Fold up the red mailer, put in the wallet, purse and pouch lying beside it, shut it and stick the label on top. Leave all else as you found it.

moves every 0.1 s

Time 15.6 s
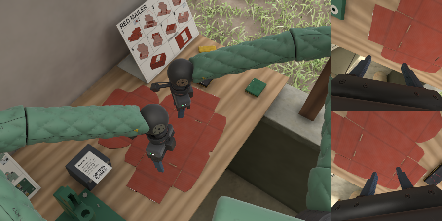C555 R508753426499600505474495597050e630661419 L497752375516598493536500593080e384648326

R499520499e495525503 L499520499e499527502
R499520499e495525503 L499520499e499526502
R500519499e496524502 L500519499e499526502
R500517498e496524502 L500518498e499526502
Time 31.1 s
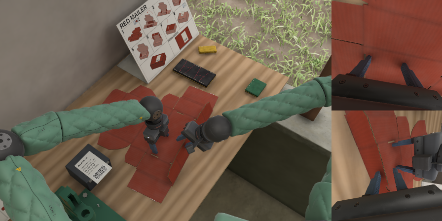C555 R511775406448581527427442537033e658697411 L491790412515599492547500588080e392686344

R484507507509500518500
R487509506508500517500
R492507503505500512500
hold
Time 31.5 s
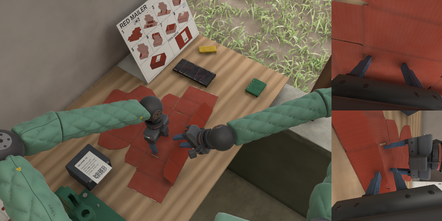C555 R507777408434567533440426531033e663709410 L491790412515599492547500588080e392686344

R496503501501500501500
hold
hold
hold
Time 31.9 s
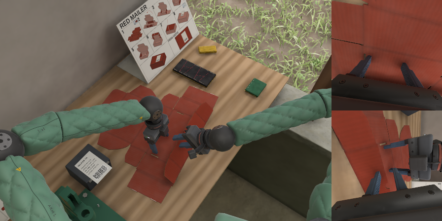C555 R507777408434567534440426530033e663710410 L491790412515599492547500588080e392686344

hold
hold
hold
hold
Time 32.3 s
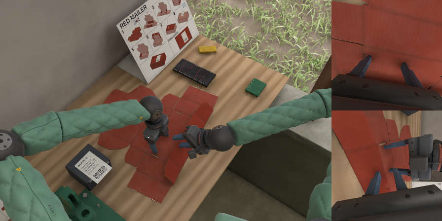C555 R507777408434567534440426530033e663710410 L491790412515599492547500588080e392686344

hold
hold
R503498498497500494500
R509495496494500487500
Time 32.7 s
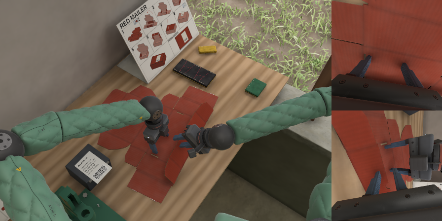C555 R508777407438572531436430533033e662708410 L491790412515599492547500588080e392686344

R512493494492500482500e485462504
R514493493491501482491e485464503
R518499490491501481500e486470504
R522508488491500481500e487480503
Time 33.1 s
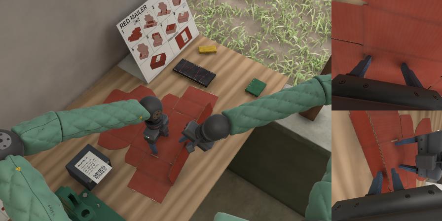C555 R514776404458588522422452540024e658695411 L491790412515599492547500588080e392686344

R524512487491500481500
R523513488491500481476 L500512497
R515507492494500487500 L500506498500500499500e502504504
L499498498e502499502
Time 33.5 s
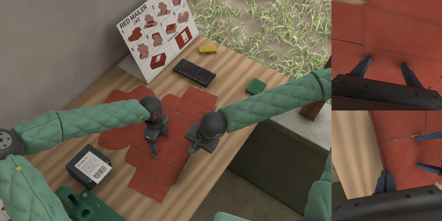C555 R522780400477596512414474544003e653689412 L491790412515599492547500588080e392686344

R500501499 L500490499500499499500e500499500
R502501499500500500500 L501483498500498500500
R510501496500499500500 L509485494500498500500
R519501493500498500500 L518493490500497500500
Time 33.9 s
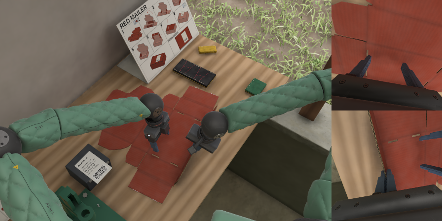C555 R524780400476596512414473543003e655690411 L493786411516598492545500589080e392682343

R525501490500498499500 L524498488
R524500490500498499500 L522499489501498500500
R516500493 L514499492
hold
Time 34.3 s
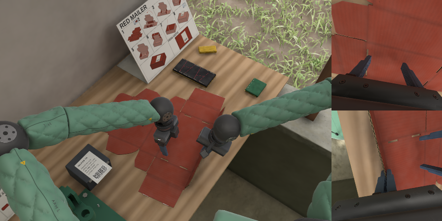C555 R532780397475596512413472541003e665693406 L501785408515599493543500590080e396681346

hold
hold
hold
hold
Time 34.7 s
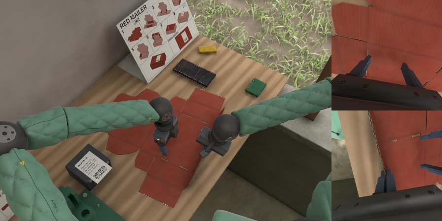C555 R532780397476596511413473541003e665692406 L501785408516598493543500590080e396681346

R500501498500500500521 L501505501
R501498498 L501511502
R506482499e507492493 L500513502
R512466502500501499500 L500511500
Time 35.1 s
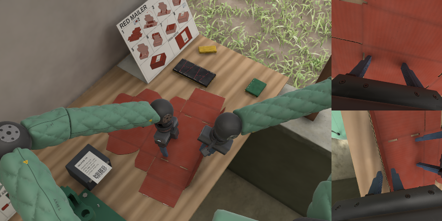C555 R534776398476596511413473541024e667691405 L501790409516598493543500590080e397683347

R520468513498507501500 L500510498500500500500
R527481527497514503476 L500512498
R530495537496518504500 L500513498
R529501541495519504500e529519478
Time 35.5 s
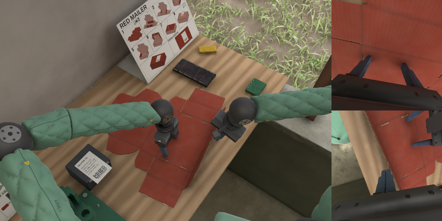C555 R545769408474596512424472558000e681695394 L501790409515599493543500590080e397684348

R527503541495519504500e524515480
R527502541496519504500
R527501539496519504500
R527502539496519504500
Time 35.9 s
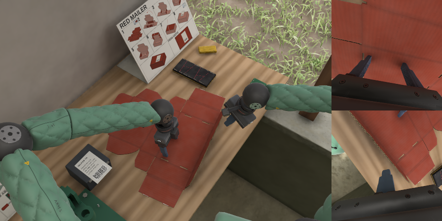C555 R557770425471595512444473579000e691701385 L501790409515599493543500590080e397684348

R524508539496519504500
R518517535496517503500
R506530525498510502500e492503508
R493536516499505500500e484499518
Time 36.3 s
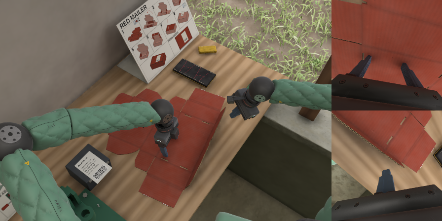C555 R563780439470594514462475589000e694706383 L501790409515599493543500590080e397684348

R485526515497507500500e477495524
R481507518494512500500e473491526
R475495518492516500500e469486528
R471493514491517499500e464486530
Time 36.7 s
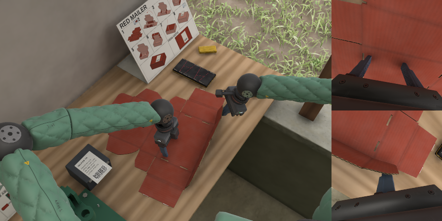C555 R554784446472596510479484596000e684702393 L501790409515599493543500590080e397684348

R468493507492517499500e465487528
R468495500492516499500e467489525
R468496492492516500500e468490522
R470498485492517499500e469490520
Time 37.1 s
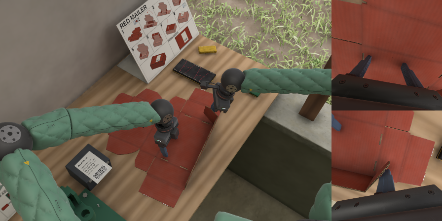C555 R541783446475597504502496600000e672697402 L501790409515599493543500590080e397684348

R474498476492517499500
R480498470492517500500
R488501466493517500500
R496503464493517499500
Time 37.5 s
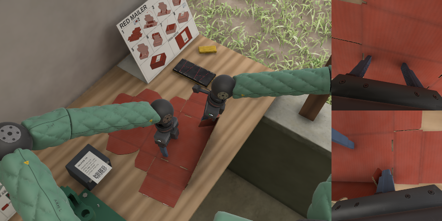C555 R534783434476597500526507596000e665694406 L501790409515599493543500590080e397684348

R506507464492516499500e504503498
R513508469493515499500e511505494
R511505480496509500500e508504495
Re502503499
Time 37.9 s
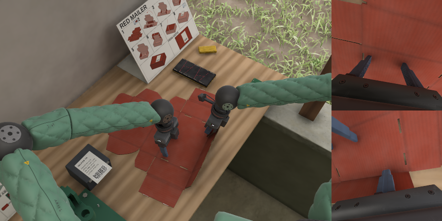C555 R538786423476597496542514590000e669695404 L501790409515599493543500590080e397684348

hold
R498499501500500499500
R493495513499500498500
R489490526498500496500
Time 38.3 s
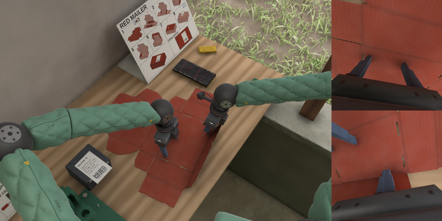C555 R536785427478597495542514590000e668695405 L501790409515599493543500590080e397684348

R493484533498499495500
R497480532498499495500e484489508
R484478524499499496500e471485513
R464479518501500495500
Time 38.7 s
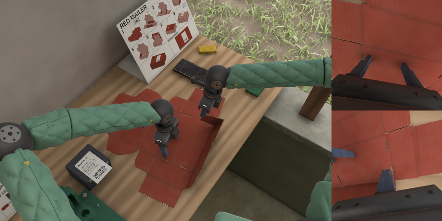C555 R533778438484598493542514590000e659690409 L501790409515599493543500590080e397684348

R456485522502500494500
R461493533502500494540
R471503543501499495540e450499520
R477512546501499496540e453504518
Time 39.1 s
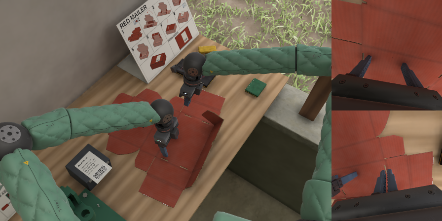C555 R518775451492599494543509590006e639685418 L501790409516599493543500590080e397684348

R480524543501500495540
R482531534502500495523
R488522520
R495507507
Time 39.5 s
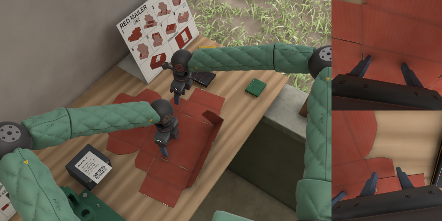C555 R511786466498600495543506590051e623689424 L501790409516599493543500590080e397684348

R500499500
hold
hold
hold
R499506499
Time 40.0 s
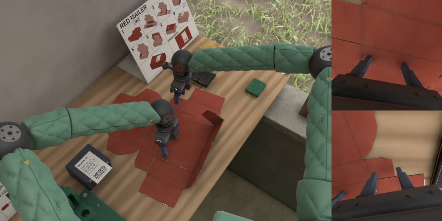C555 R511786466498600495543505590051e623689424 L501790409515599493543500590080e397684348

R499512498
R500512498
R499506498
R499504498
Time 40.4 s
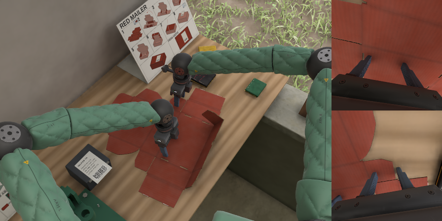C555 R511790466498600495543505590051e623692425 L501790409515599493543500590080e397684348

R499503498
R498502495
R497501491
R497500491
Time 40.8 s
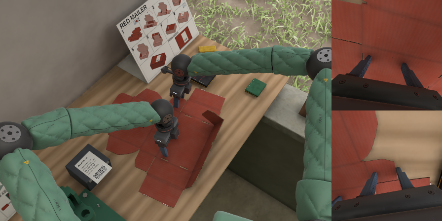C555 R510790465498600496543505590050e623692425 L501790409515599493543500590080e397684348

R498498494
R498497495
R498495495
R498492495e494498501
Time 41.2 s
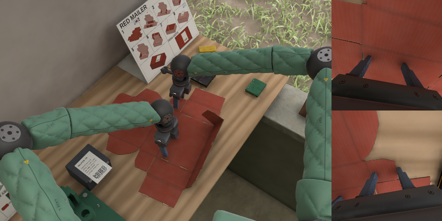C555 R510790465498600497543504590053e623691425 L501790409515599493543500590080e397684348

R498490494
R497487493
R496485491
R495484489
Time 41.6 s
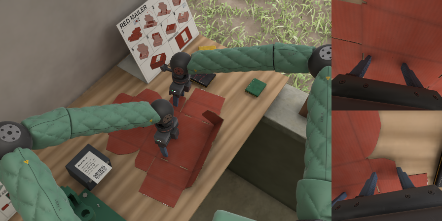C555 R510785464498600497543504590053e623688424 L501790409515599493543500590080e397683348

R495485488
R495490489
hold
hold
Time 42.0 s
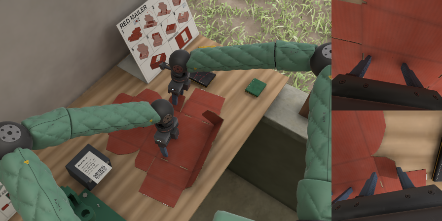C555 R509780462498600498543503590053e623685423 L501790409515599493543500590080e397684348

hold
R502507503492500503500
R505512511487500505500
R506519513485500507500
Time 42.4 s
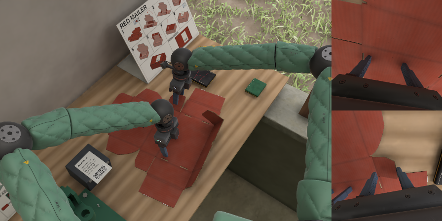C555 R510783464495599489542512590051e624690424 L501790409515599493543500590080e397684348

R504518509486500506500
R501513502491500504500
R499506498
R497500495
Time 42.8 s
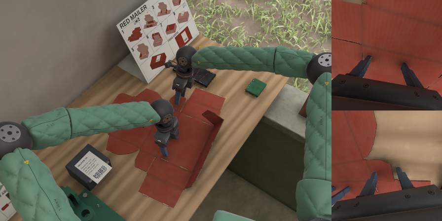C555 R511789466489597476541526587051e625698425 L501790409515599493543500590080e397684348

R497499494
R497494494
R498488495
R497483494e495493500
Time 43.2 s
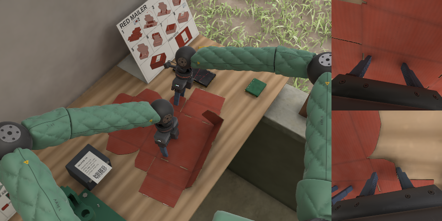C555 R510787464489597477541526587051e626697425 L501790409515599493543500590080e397684348

R496481491
R494482487
R493485483
R491489481
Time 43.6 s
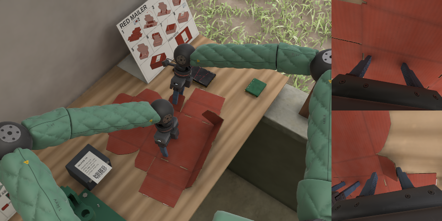C555 R508780460489597477541526587051e626693424 L501790409515599493543500590080e397684348

R490491480499500500488
R489491475495500502500
R487491470491500504485
R486499468488500506500
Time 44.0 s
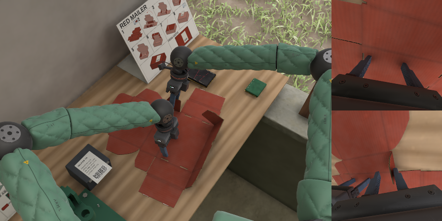C555 R503777450487595471540532586035e626693424 L501790409515599493543500590080e397684348

R486508470487500506497
R489519475486500506500e493527506
R491523480487500506500
R495517488492500504500
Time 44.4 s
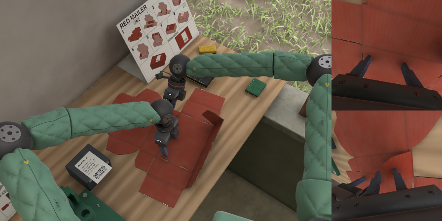C555 R499782441480588456537548579032e626701426 L501790409515599493543500590080e397684348

hold
hold
hold
hold
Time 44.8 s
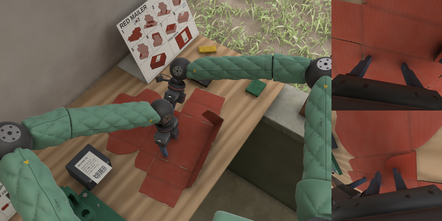C555 R498785439477585452536553577032e626703426 L501790409515599493543500590080e397684348

R504486508504500496500
R508474517508499492500
R513473526510499491500
R518484529510499491500
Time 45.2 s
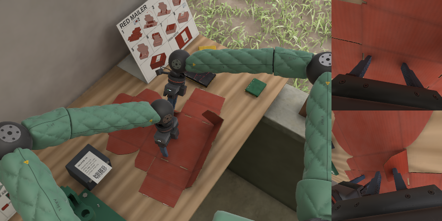C555 R501777446485590460539543582032e625696425 L501790409515599493543500590080e397684348

R526492521510499491500e499483497
R533496506511499491500 L501509497
R534501490511499491500 L505491495
R528506478510499490540 L509469491500501500500
